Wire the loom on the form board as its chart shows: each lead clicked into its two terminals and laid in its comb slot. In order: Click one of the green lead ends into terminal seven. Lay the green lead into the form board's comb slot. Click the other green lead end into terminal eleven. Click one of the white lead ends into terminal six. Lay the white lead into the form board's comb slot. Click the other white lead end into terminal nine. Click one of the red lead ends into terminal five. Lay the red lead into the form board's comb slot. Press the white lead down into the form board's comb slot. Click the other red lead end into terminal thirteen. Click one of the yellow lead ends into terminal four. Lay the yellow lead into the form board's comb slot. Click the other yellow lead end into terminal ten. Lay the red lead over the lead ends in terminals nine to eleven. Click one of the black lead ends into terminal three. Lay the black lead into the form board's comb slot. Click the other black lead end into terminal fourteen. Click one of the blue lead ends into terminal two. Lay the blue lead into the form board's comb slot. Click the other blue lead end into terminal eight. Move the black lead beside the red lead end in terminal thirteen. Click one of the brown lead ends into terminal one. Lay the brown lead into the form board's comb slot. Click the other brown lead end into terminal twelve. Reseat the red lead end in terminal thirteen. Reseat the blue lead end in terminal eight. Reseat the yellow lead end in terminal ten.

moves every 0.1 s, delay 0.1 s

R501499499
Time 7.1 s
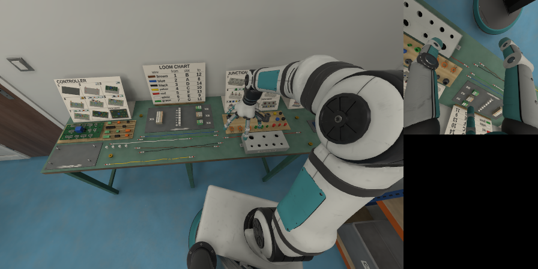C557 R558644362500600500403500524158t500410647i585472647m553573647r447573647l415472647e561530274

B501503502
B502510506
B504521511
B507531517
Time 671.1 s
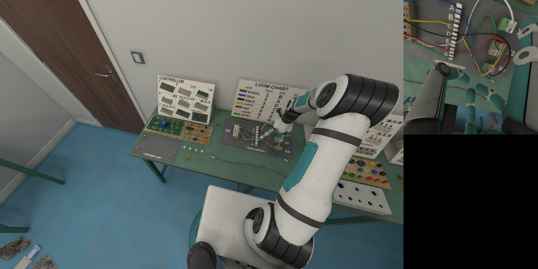C557 R624687368500600500543500410018t500483633i613464629m510514632r490514633l388463629e591553304

R515501470500537500500
R515501471500538500500
R515503472500537500500
R515507475499534500500
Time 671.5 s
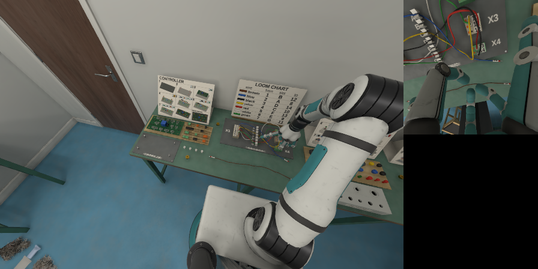C557 R630689356500600501489501401018t500483633i613464629m510514633r490514633l388463629e594550299

R515513479499530500500
R514523484500521500500
R514529490500512499500
R513532493500508499500
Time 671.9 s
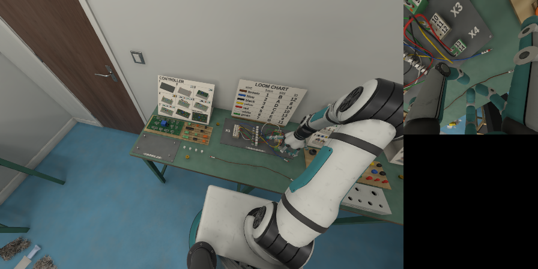C557 R636698351500600500463500407018t500483633i613464629m510514633r490514633l388463629e600554300

R511532495500507500500
R507528497
R504522498500502500500
R502512499
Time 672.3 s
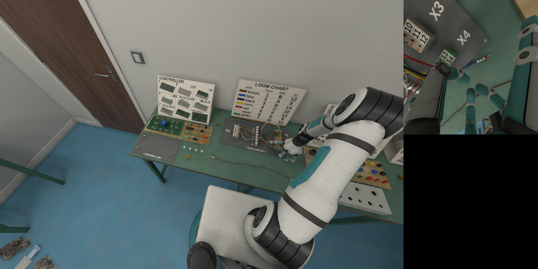C557 R640711350499600500456499410018t500483633i613464629m510514633r490514633l388463629e605563304

hold
R499499499
hold
hold
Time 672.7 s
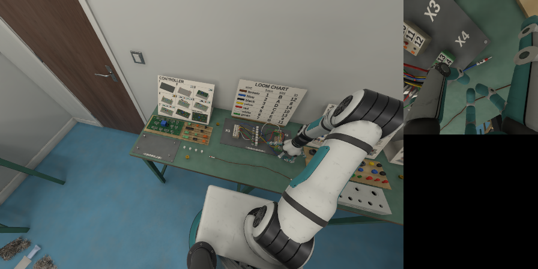C557 R639711350500600500456500410018t500483633i613464629m510514633r490514633l388463629e606563305

hold
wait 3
R506508495502504500500
R512517491503507500500
R514520489503507500500
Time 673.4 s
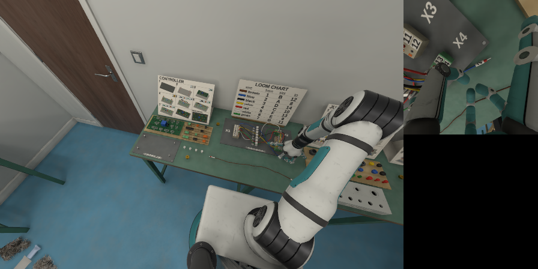C557 R643716348499600502451502413018t500483633i613464629m510514632r490514633l388463629e608566305

R512517491503506499500
R507514494502504499500
R503511497
R501510499500501500500
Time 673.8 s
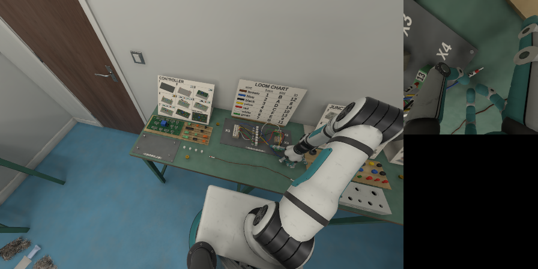C557 R645722346500600505446504416018t500483633i613464629m510514632r490514633l388463629e612570305

R500508499
R497505494
R496502490
R499500493
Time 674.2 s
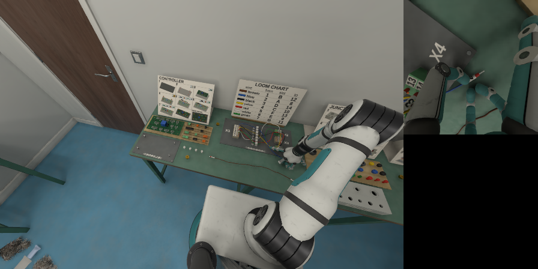C557 R645724344500600504446504416018t500483633i613464629m510514632r490514633l387463629e613572305

R502500499
R502502501
R501503500
hold
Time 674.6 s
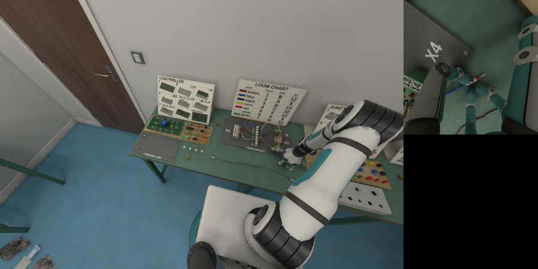C557 R646725344500600505446504416018t500483633i613464629m510514632r490513633l387463629e614573305

hold
R500499499
R501498499l501501500
hold
R501499499
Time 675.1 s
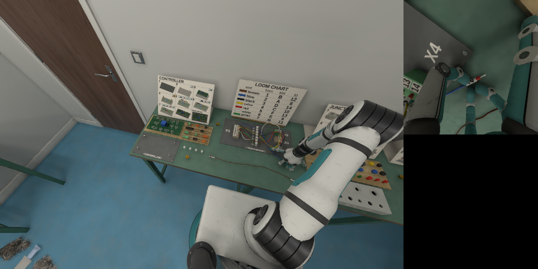C557 R646725344500600505446504416018t500483633i613464629m510514632r490513633l387464629e614572305

R501500499l500500501
R500501499
hold
hold
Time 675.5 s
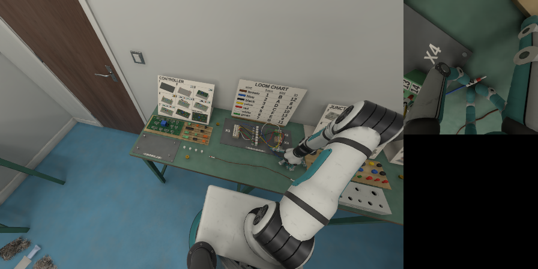C557 R646725344500600505446504416018t500483633i613464629m510514632r490513632l386463629e614573305

Rl502500501
Rt500502500m500499501r501499500l501500501
Rt500505500m498496501r503496500
Rt500505500
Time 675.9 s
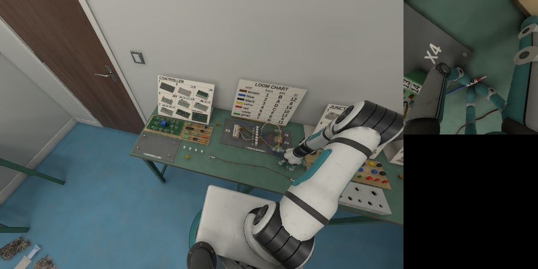C557 R646725344500600505446504416015t500485633i613464629m509513633r491512633l387463629e614573305

Rt500505500m497496500r503496500
Rt500505500m497496500r503496500
Rt500505500m497496500r503496500
Rt500501499m499500500r504496500
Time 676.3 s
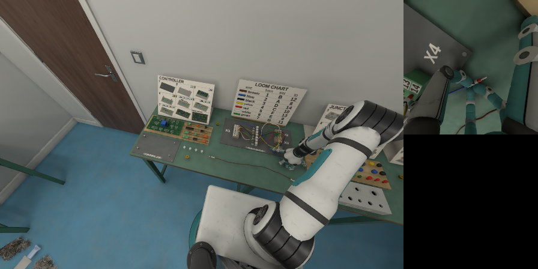C557 R646725344500600505446504416005t500491634i613464629m507509634r494508634l387463629e614573305

Rt500503498i499500501m498498498r502498498
Rt500505496i495501504m497496497r503496496l503501503
Ri494502505l506502505
Ri494502505l508503507
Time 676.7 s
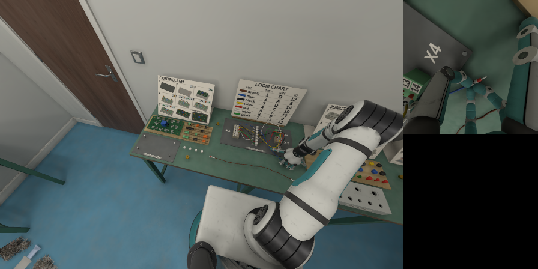C557 R646725344500600505446504416004t500492633i609465632m507509633r494508633l388463630e614573305

Ri494502505l507502506
Ri494502505l506502505
R500500499
R499499499
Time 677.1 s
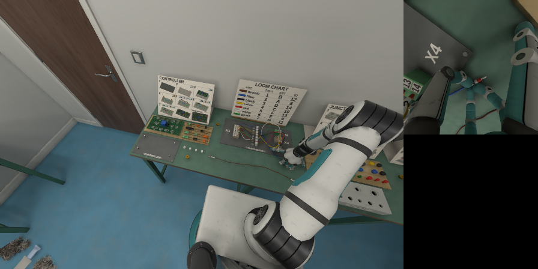C557 R646725344500600505446504416004t500492633i607466634m507509633r494508633l389464631e614572305

R497499499i494502505l506502505
R495499500
R495500500i494502504l506502505
R496501499i496501503l506502505
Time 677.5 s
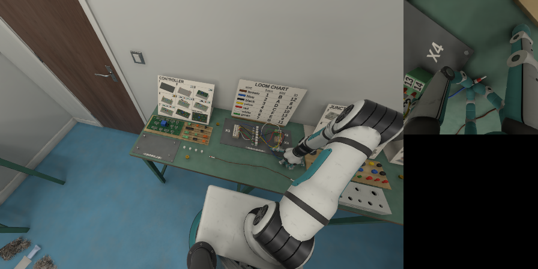C557 R645724344500600505446504416004t500492633i604467637m507509633r494508633l392464633e613572305

R497502499
Ri495501503l506503505
Ri497501502
hold
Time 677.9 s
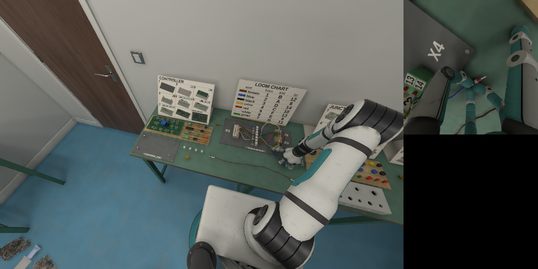C557 R645724345500600506446505416004t500492633i604466637m507509633r494508633l393464634e613572305

Ri494502504l506503505
Ri496501503m497497497r502497497l505503504
Rt500500498i501499499m499499498r501499498l500501500
Rt500496500i507497494m500502499r499502499l495500496
Rt500495500m501502499r498503499l494499495
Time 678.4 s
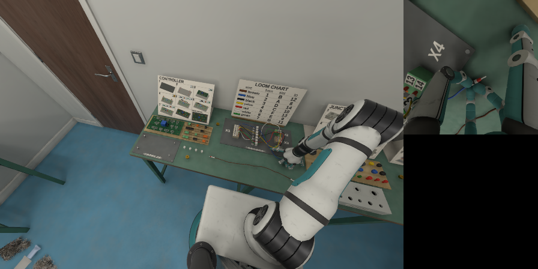C557 R645725344500600505446504416007t500489632i607465634m508510633r493509633l390464632e613572305

Rt500495501i508498493l495499495
Rt500498500l497499497
Ri502499498l498500498
hold
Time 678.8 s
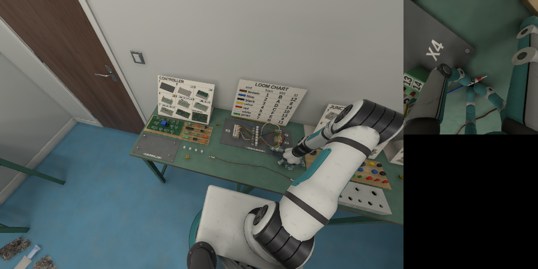C557 R645725344500600505446504416011t500486633i613464629m508511632r492511632l387463628e613572305

R500499498l500501500
R502499497l501500501
hold
R501500499
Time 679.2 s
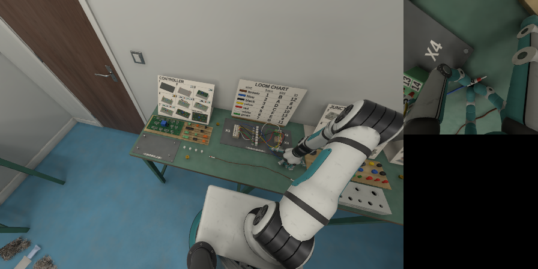C557 R645725344500600504446504416012t500486633i613463629m508511632r492511632l387463628e613572305

R500501499
hold
hold
R499499498
R498498497m500501501
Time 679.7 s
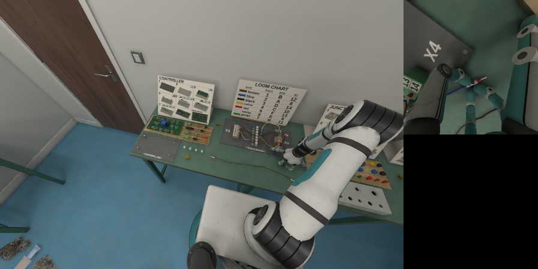C557 R645725344500600505446504416011t500486633i613463629m508511632r492511632l386463628e614572305

Rl501501502
R500499498
R501500498
R502500497l500499500
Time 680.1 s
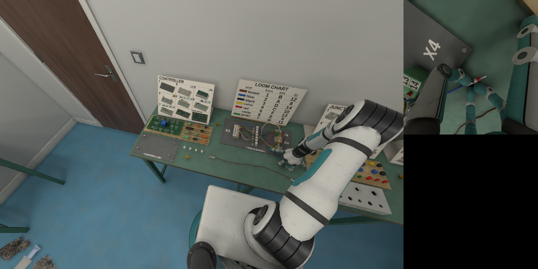C557 R645725343500600505446504416012t500486633i613463629m508511633r492511632l387464629e614572305

Rl499499499
hold
R500500499l501500500
hold
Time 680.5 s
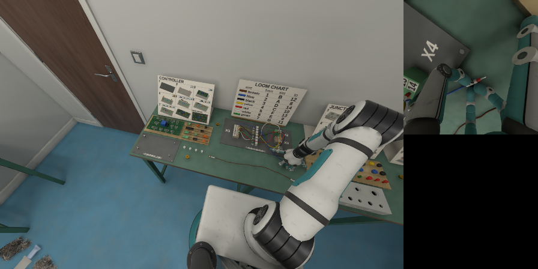C557 R646725343500600504446504416012t500486633i613463629m508511633r492511632l387463628e614572305

Rm501500500
Rl500501501
Rt500498500m502501500r499502500
R499499500t500497500m503503500r498503500l501501502
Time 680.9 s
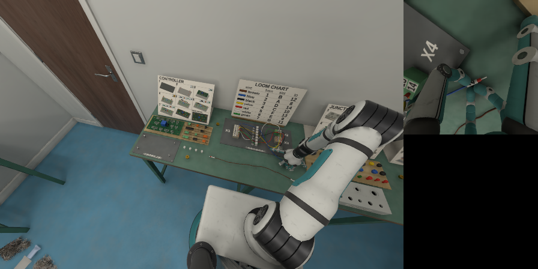C557 R646725343500600504446504416012t500486633i613463629m508511632r492511632l386463628e614572305

R497498501
R496498502
R496499502m500501500l501500501
R497497500
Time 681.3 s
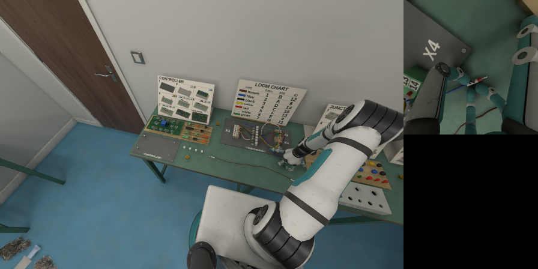C557 R645725343500600505446504416018t500483633i613463629m511514632r490514632l387464629e613572305

R498493499
R499491498
R499491499
R500494500l499500499
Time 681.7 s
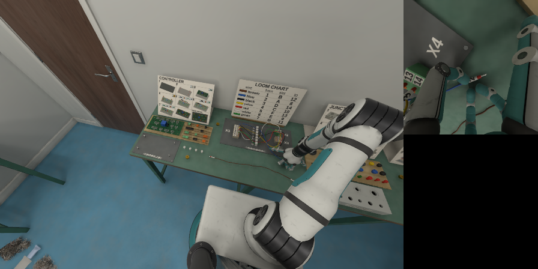C557 R644722343500600504446504416018t500483633i613463629m510514632r490514632l388464630e612569304

R500497500
hold
hold
hold
